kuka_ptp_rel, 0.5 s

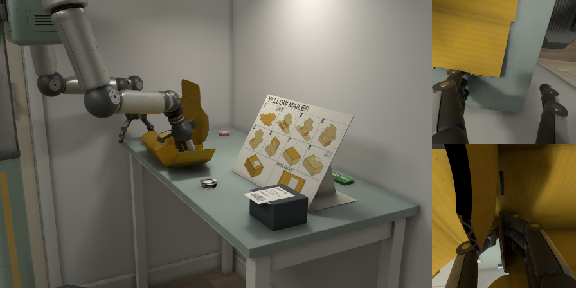R joints 9 15 -36 87 -9 -69 -39, 525 -106 31, 37 -2 -93, 7 100 1, 0, tips 0 -11 143, 23 4 146, 0 4 146, -23 4 146. L joints 1 0 8 88 10 -89 -19, 461 308 22, 1 0 -100, -100 1 -1, 126, tips 0 76 145, 23 -74 147, 0 -74 147, -23 -74 146. Torso joints 923. Base. Camera -198 -1560 526, 48 84 -27, 87 -49 0

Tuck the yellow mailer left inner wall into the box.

R: PTP_REL {A1 -0.05, A2 0.05, A3 -0.04, A4 0.12, A5 0.04, A6 -0.03, A7 0.02}
L: PTP_REL {A1 -4.48, A2 -2.22, A3 -0.09, A4 8.95, A5 0.14, A6 1.92, A7 -0.10}
